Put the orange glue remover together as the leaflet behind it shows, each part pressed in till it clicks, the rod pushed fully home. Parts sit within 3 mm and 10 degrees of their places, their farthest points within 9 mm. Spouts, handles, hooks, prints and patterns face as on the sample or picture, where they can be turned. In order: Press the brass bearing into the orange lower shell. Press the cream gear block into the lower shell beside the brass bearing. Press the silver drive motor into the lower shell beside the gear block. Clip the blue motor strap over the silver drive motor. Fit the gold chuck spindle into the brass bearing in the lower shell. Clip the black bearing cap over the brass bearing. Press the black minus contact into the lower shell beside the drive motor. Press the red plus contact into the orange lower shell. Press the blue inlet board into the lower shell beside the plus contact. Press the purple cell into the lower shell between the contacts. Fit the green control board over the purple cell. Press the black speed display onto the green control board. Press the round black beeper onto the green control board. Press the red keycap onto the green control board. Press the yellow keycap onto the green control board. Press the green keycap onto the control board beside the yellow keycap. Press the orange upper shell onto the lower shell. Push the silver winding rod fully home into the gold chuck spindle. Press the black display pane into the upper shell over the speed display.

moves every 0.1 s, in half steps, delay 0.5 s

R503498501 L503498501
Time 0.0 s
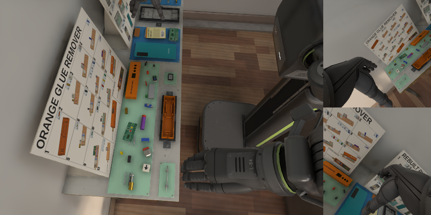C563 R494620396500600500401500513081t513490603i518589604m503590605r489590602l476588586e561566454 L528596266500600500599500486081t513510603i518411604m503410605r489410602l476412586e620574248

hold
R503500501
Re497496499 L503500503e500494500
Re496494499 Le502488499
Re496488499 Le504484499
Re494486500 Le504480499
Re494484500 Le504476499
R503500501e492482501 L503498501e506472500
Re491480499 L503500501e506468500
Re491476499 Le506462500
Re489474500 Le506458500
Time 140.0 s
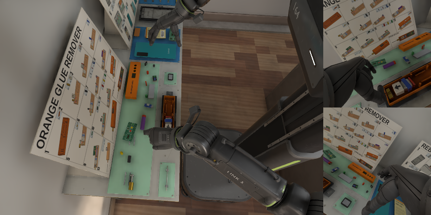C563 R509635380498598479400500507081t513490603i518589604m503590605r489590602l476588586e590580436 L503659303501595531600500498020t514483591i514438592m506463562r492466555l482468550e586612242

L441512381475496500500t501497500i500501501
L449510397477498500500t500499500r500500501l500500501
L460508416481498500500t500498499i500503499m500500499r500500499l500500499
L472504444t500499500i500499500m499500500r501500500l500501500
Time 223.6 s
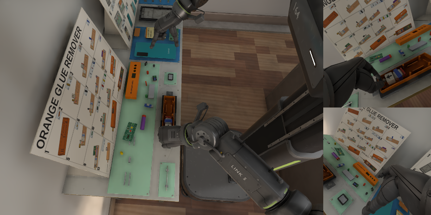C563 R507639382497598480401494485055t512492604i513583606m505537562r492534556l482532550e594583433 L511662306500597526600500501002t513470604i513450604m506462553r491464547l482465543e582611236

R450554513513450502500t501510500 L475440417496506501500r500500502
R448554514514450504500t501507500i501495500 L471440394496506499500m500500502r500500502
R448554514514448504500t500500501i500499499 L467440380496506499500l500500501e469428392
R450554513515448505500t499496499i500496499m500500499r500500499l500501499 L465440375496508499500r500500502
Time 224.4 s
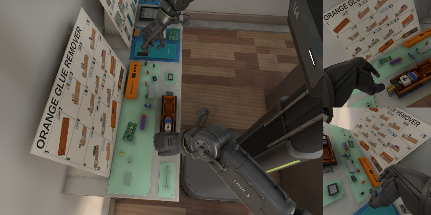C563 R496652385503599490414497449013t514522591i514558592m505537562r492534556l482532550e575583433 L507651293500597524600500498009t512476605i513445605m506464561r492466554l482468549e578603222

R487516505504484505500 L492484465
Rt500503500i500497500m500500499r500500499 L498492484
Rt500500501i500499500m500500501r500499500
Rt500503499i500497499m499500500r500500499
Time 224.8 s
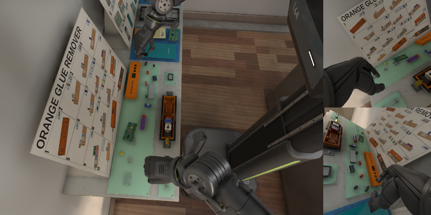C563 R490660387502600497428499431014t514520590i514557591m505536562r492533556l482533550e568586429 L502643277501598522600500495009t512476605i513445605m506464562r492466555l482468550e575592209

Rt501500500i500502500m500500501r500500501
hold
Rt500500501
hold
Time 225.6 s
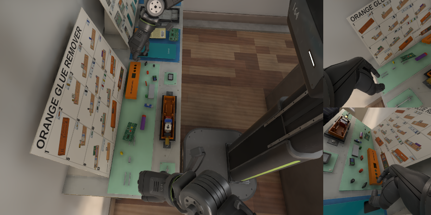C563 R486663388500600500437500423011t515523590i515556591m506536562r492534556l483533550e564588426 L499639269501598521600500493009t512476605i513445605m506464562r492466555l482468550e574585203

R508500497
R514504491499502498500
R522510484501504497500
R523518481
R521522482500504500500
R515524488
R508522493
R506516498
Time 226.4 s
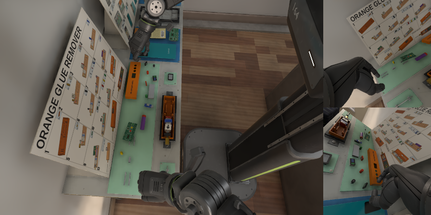C563 R487663387500600500437500423010t514523591i515556591m506536562r492534556l483533550e564588426 L499639269501598521600500493009t512476605i513445605m506464562r492466555l482468550e574585203

R504510499
hold
hold
Ri500500501
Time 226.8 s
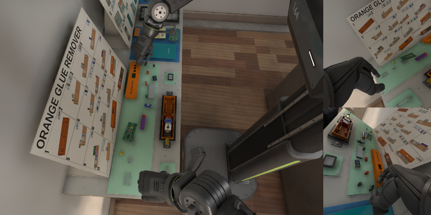C563 R490667385500600500435500424010t514523591i515556591m506536562r492534556l483533550e565590426 L500639269501598521600500493009t512476605i513445605m506464562r492466555l482468550e574585203

hold
hold
Rt500505500i500495500
hold
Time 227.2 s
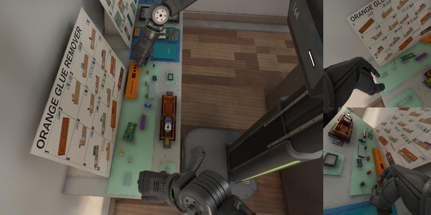C563 R490669384500600500435500424010t514523591i515556591m506536562r492534556l483533550e566591425 L500639269501598521600500493009t512476605i513445605m506464562r492466555l482468550e574585203

Ri500495500
Ri500495500
Ri500497500
Rt500499499i500498499r500500499
Rt501502497i501497497m500500498r500500497l500500498
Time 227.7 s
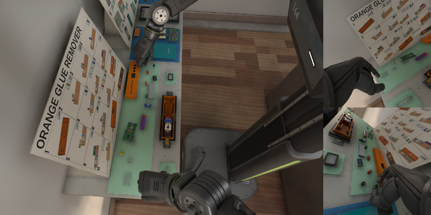C563 R490669384500600500435500424009t514524591i515555592m506536562r492534556l483533550e566591425 L499640269501598521600500493009t512476605i513445605m506464562r492466555l482468550e574585203

Rt501502498m500500497
Rt501504498i501495498l500500498
Rm500500497r500500498l500500498
Rm500500497r500500498
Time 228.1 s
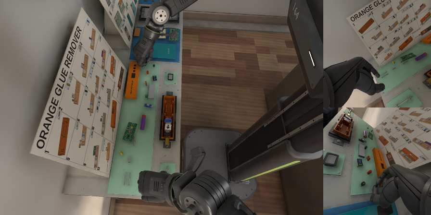C563 R490669384500600500435500424004t514527591i515550592m506536562r492534556l483533550e565591425 L500639269501598521600500493009t512476605i513445605m506464562r492466555l482468550e574585203

Rr500500498l500500498
Rm500500497r500500498
hold
Rr500501498l500501499
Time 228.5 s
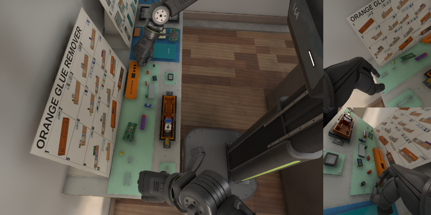C563 R490669384500600500435500424004t515527590i515549591m506536560r492534553l482533548e565591425 L499639269501598521600500493009t512476605i513445605m506464562r492466555l482468550e574585203

hold
hold
R502494499
R502486499m500501499r499501499l500500499
R501472497500502500500
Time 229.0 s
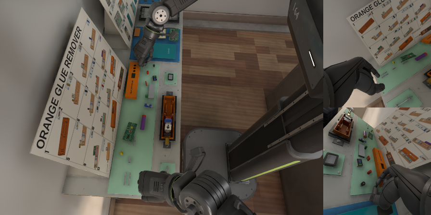C563 R490669384500600500435500424004t515527590i515549591m506537555r492534550l482533545e565591425 L500639269501598521600500493009t512476605i513445605m506464562r492466555l482468550e574585203

R502456495
R508450480500510500500
R516454461500518500500
R525466438500530500500
R532480417500540500500
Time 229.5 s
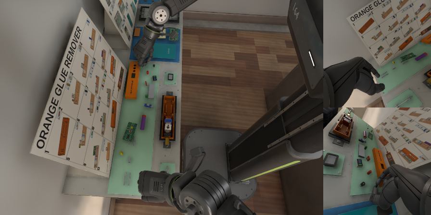C563 R490668384500600500435500424004t515527590i515549592m506537555r492535549l482534544e566590425 L499640269501598521600500493009t512476605i513445605m506464562r492466555l482468550e574585203

R536490403500546500500
R540494395500550500500
R538496396499552503500
R538496396501554502500
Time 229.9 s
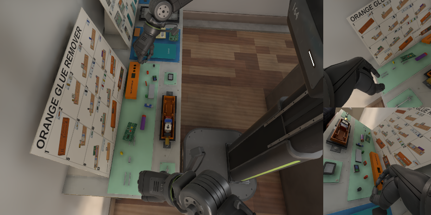C563 R491662382501600500432501427004t515527590i515549592m506537554r491535548l482534544e567588428 L499639269501598521600500493009t512476605i513445605m506464562r492466555l482468550e574585203

R538498398501554502500
R538498398501554502500
R538498398501554502500
R540498395501554502500
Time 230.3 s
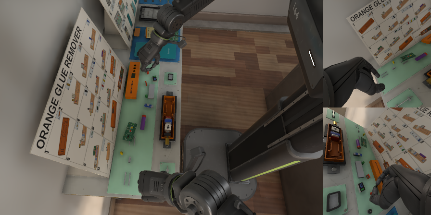C563 R497660366501600500416501446004t515527590i515549592m506537554r491535548l482534544e575598420 L500639269501598521600500493009t512476605i513445605m506464562r492466555l482468550e574585203

R540498397500552500500
R538498398500552500500
R535500407501546502500
R530500422501540502500
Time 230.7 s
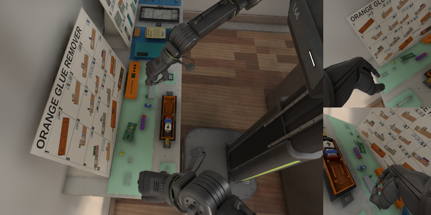C563 R502660352501600500405501468004t515527590i515549592m506537554r491535548l482534544e581607408 L500639269501598521600500493009t512476605i513445605m506464562r492466555l482468550e574585203

R523502443501528502500
R516502467500518500500
hold
hold
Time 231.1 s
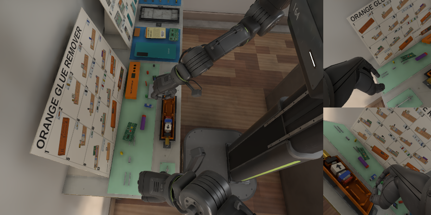C563 R508660336501600499400501496004t515527590i515549592m506537554r491535548l482534544e589615387 L500640269501598521600500493009t512476605i513445605m506464562r492466555l482468550e574585203

R502500499
hold
hold
hold
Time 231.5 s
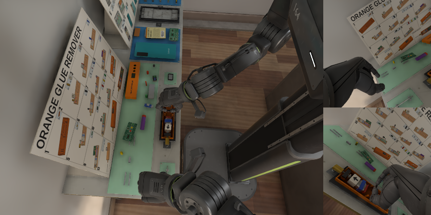C563 R511660325500600500401500515004t515527590i515549592m506537554r491535548l482534544e593616371 L500640268501598521600500493009t512476605i513445605m506464562r492466555l482468550e574585203

hold
hold
hold
R501498504
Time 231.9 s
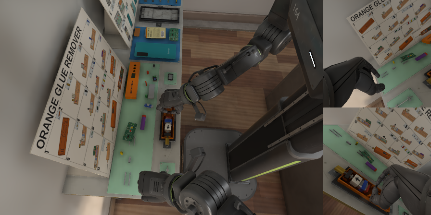C563 R512660325501600499401501516004t515527590i515549592m506537554r491535548l482534544e593616371 L499640269501598521600500493009t512476605i513445605m506464562r492466555l482468550e574585203

hold
hold
R501500504
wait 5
R503500501
R503504501
R503516501501500502500
R503526501
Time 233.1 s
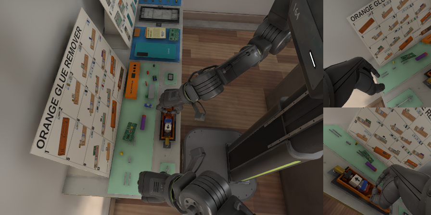C563 R511660325501600500401501516004t515527590i515549592m506537554r491535548l482534544e593616371 L499640269501598521600500493009t512476605i513445605m506464562r492466555l482468550e574585203

R503528501
R503524501
R503516501
hold
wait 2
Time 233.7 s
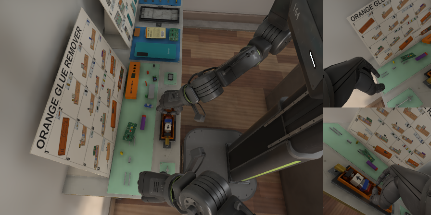C563 R511663325500600500401500516004t515527590i515549592m506537554r491535548l482534544e593616371 L499640269501598521600500493009t512476605i513445605m506464562r492466555l482468550e574585203

hold
Rt500502500i500498499
Rt500500501i500499500
Rt500499500i500501500
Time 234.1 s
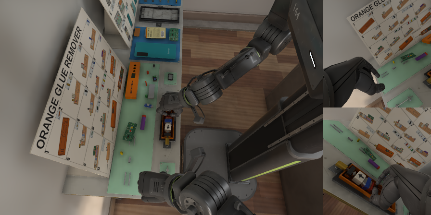C563 R512665325500600500401500516004t515527590i515549592m506537554r491535548l482534544e593616371 L499640269501598521600500493009t512476605i513445605m506464562r492466555l482468550e574585203

R501496502t500499499i500502500
R501488504
R501478504t500501500i500503500m500499504r500500501l500500501
R504472505494500502500m500500505r500499505l501498503
R506474506484500503500m500500505l501499505
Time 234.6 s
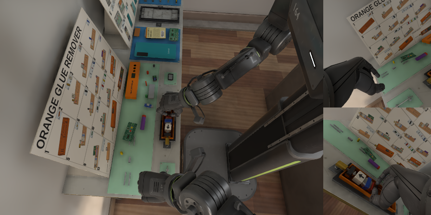C563 R512665325500600500401500516005t515526591i515549592m506537554r491535548l482534544e593616371 L499640269501598521600500493009t512476605i513445605m506464562r492466555l482468550e574585203

R509480507480500503500m500500505l500500503
R508488506480500503500r500500502l500500503
R506494504486500503500r500500502
hold
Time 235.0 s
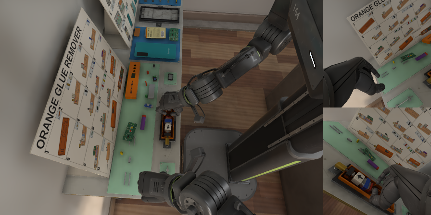C563 R511664325500600500401500516006t515526590i515552592m506537556r491535549l482534544e593616371 L499640269501598521600500493009t512476605i513445605m506464562r492466555l482468550e574585203

hold
Rr500500501
hold
hold
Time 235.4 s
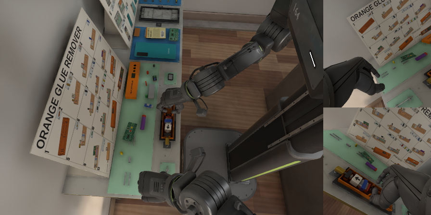C563 R512661325498600491401500516005t515527590i515553592m506537562r491534553l482533549e595616374 L500640269501598521600500493009t512476605i513445605m506464562r492466555l482468550e574585203

Rt503501501i499503502m500500501
Rt520511502i498516507m499499513r500499506l500500501
Rt535525496i501545505m498524538r499505527l500499511
Rt536539484i505557492m498568537r496539545l494518534
Rt519545474i508548483m499586512r494577528l485554531
Rt498539474i507525485m500565489r495577502l484566512
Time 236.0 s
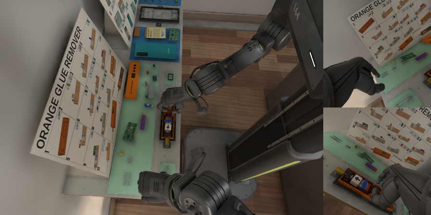C563 R512661325498599488401500516006t515527590i515553592m506537562r491534555l482533550e596616375 L500640269501598521600500493009t512476605i513445605m506464562r492466555l482468550e574585203

Rt489525482i504509492l489552489
Rt491511492i501499501m500507495l497521487
Rt497496503i495480516m500483510r501497502
Rt496481510i492456523m500442512r502460514l501487508
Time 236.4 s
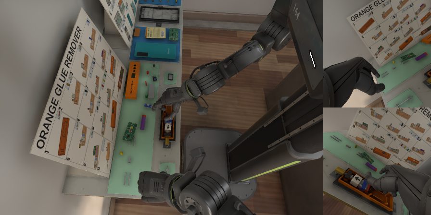C563 R512661325498599488401500516023t554555584i517604594m503578607r488552596l481539575e596616375 L500640269501598521600500493009t512476605i513445605m506464562r492466555l482468550e574585203

Rt488469511i493436516m501419484r505426496l508452510
Rt477462502i498446505m502436461r505430468l514436486
Rt477468497i500469499m502470462r504460456l512450467
Rt484481496i501489498r502489470l509480468
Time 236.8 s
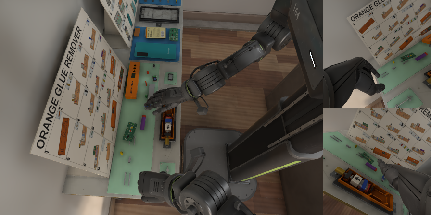C563 R512661325498599488401500516021t548587562i522616587m503624591r485616587l466600575e596616375 L500640269501598521600500493009t512476605i513445605m506464562r492466555l482468550e574585203

Rt491490497i500496499m500499494l503497487
Ri500499500l501500495
R503502503t498497498i500496499r500500499e493500511
R502506506i500496499m500500499e489500517
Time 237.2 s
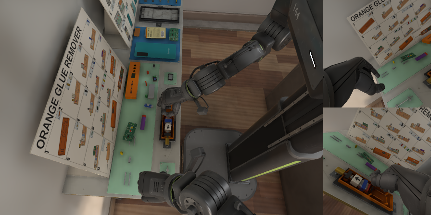C563 R512661325498599488401500516000t527548571i514547606m505538569r491535567l478535567e596616375 L500640269501598521600500493009t512476605i513445605m506464562r492466555l482468550e574585203

R502510506e485500522
R502512506e485500522
R502512506e486500520
hold
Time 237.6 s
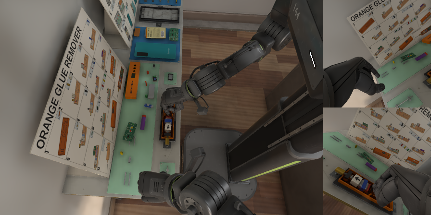C563 R512661325498599488401500516000t519538568i514545606m505537563r492534556l481532552e596616375 L500640269501598521600500493009t512476605i513445605m506464562r492466555l482468550e574585203

R503506503
R503504501499500498500
R502504499
R501504497
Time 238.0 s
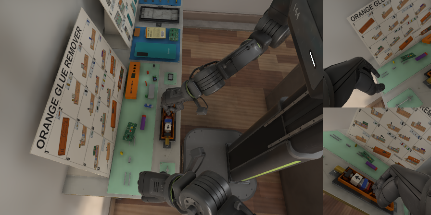C563 R512662326498599488401500516000t518537567i514541605m505537562r492534556l481532550e594616377 L500640269501598521600500493009t512476605i513445605m506464562r492466555l482468550e574585203

hold
R501504497i500502501
Ri499503501
hold
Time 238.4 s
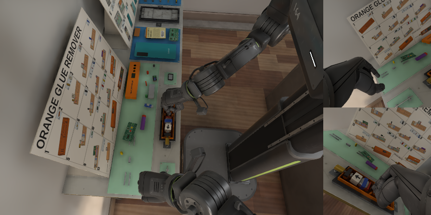C563 R513663326498599488401500516000t518537567i515539604m505537562r492534556l481532550e593616379 L500640269501598521600500493009t512476605i513445605m506464562r492466555l482468550e574585203

Ri499504501
hold
Ri499504501
hold
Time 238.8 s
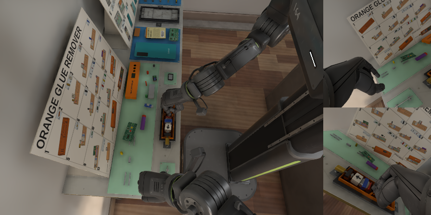C563 R512663325498599488401500516000t518537567i515538604m505537562r492534556l481532550e593616378 L500640269501598521600500493009t512476605i513445605m506464562r492466555l482468550e574585203

hold
hold
R501502504i499505502
R501498504
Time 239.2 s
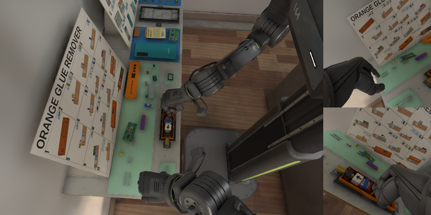C563 R512663325498599488401500516000t518537567i515538604m505537562r492534556l481532550e593616378 L500640269501598521600500493009t512476605i513445605m506464562r492466555l482468550e574585203

R501496504i499506502
R501492504
R501488504
R499488504i500499500
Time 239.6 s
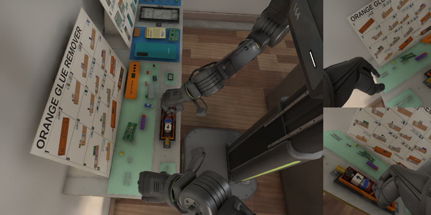C563 R512663325498599488401500516000t518537567i515539604m505537562r492534556l481532550e593616378 L500640269501598521600500493009t512476605i513445605m506464562r492466555l482468550e574585203

R501490504i501496499
hold
hold
hold
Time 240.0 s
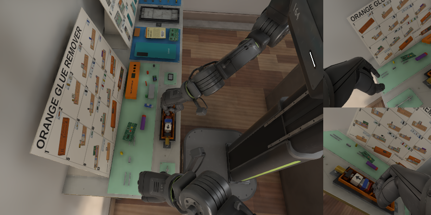C563 R512662326498599488401500516000t518537567i514544606m505537562r492534556l481532550e593616379 L500640269501598521600500493009t512476605i513445605m506464562r492466555l482468550e574585203

R501498502
hold
hold
hold
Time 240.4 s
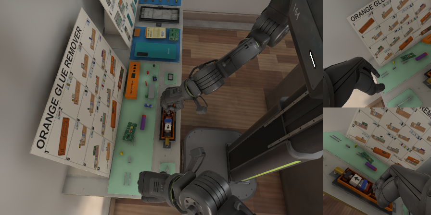C563 R512661326499599488401500516000t518537567i515541605m505537562r492534556l481532550e593616379 L500640269501598521600500493009t512476605i513445605m506464562r492466555l482468550e574585203

R503498501499504503500
R503500503499508503500
R506500504499520504500
R506500506500532506500
R506500506501542510500
R506502506501548510500
R506502506502550512500
R506502506502550512500
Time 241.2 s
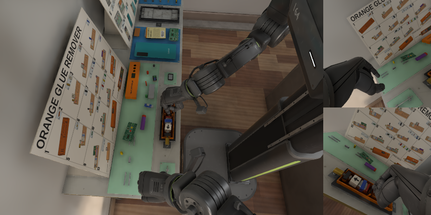C563 R512661326497599488402500518000t518537567i515541605m505537562r492534556l481532550e593616378 L499640269501598521600500493009t512476605i513445605m506464562r492466555l482468550e574585203

R506502506504550511500e511494447
R506502506503548509500e496498459
R506502506503548509500e483500470
R506504504505544509500e476502479
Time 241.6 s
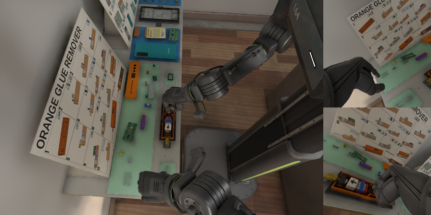C563 R513661327491599489408496538000t518537567i515541605m505537562r492534556l481532550e597616372 L500640269501598521600500493009t512476605i513445605m506464562r492466555l482468550e574585203

R503508503505534507500
R503516501503522503500
R503520501e485502499
R503522501e485504505
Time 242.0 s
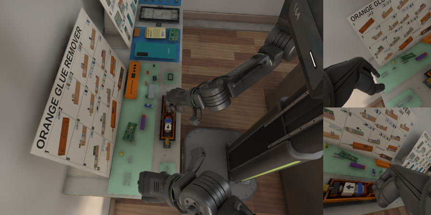C563 R513661328483598494421490561000t518537567i515541605m505537562r492534556l481532550e600615364 L500640268501598521600500493009t512476605i513445605m506464562r492466555l482468550e574585203

R503518501e487504511
R503516501e488502508
R501510502
R501506502
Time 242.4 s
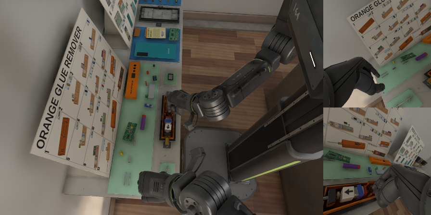C563 R513663328479598500434486574000t518537567i515541605m505537562r492534556l481532550e596615360 L499640269501598521600500493009t512476605i513445605m506464562r492466555l482468550e574585203

hold
hold
hold
hold
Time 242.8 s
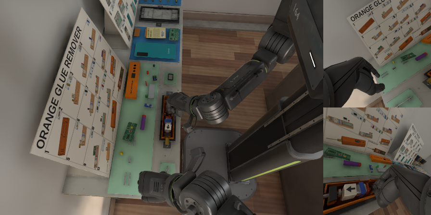C563 R513666328479598500435486574000t518537567i515541605m505537562r492534556l481532550e594616361 L500639269501598521600500493009t512476605i513445605m506464562r492466555l482468550e574585203

R503500501
R504500499
hold
R503500497
hold
R501500497
R501500497
R501500497
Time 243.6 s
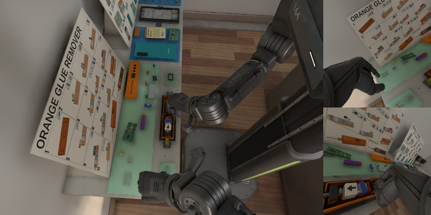C563 R513667328479598500435486574000t518537567i515541605m505537562r492534556l481532550e594616362 L500640269501598521600500493009t512476605i513445605m506464562r492466555l482468550e574585203

R501500497
hold
hold
hold
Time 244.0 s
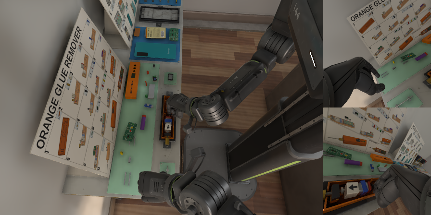C563 R513667327479598500435486574000t518537567i515541605m505537562r492534556l481532550e594616361 L500640269501598521600500493009t512476605i513445605m506464562r492466555l482468550e574585203

hold
hold
hold
hold
R503498503
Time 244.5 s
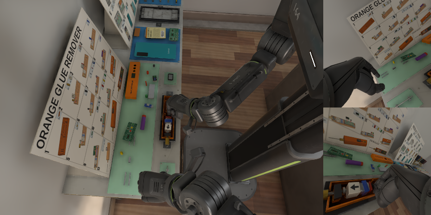C563 R513667327479598500435486574000t518537567i515541605m505537562r492534556l481532550e593615361 L500640269501598521600500493009t512476605i513445605m506464562r492466555l482468550e574585203

R504496505i499499500
R502494506
R502488506
R502480506e513498493
R501476502e516496486
R502474499e517496481
R501478497e513496483
R501484497501500502500
hold
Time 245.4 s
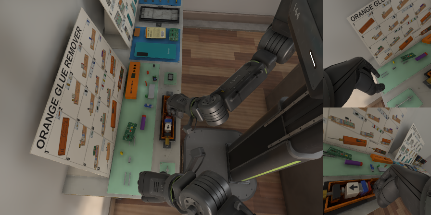C563 R513666327479598500435486574000t518537567i514540604m505537562r492534556l481532550e594615361 L500640269501598521600500493009t512476605i513445605m506464562r492466555l482468550e574585203

hold
hold
R503498501
hold
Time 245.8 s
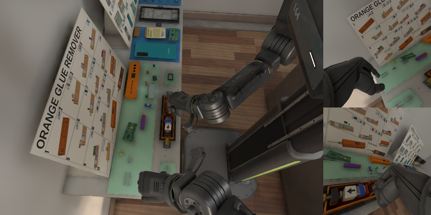C563 R514662327479598500435486574000t518537567i514540604m505537562r492534556l481532550e596615359 L500640269501598521600500493009t512476605i513445605m506464562r492466555l482468550e574585203

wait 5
R501500502500498500500
R501500502499494498500
R500498500497484497500e493504528
R500498500496474495500
R500498500495464493500
R501500502495458493500
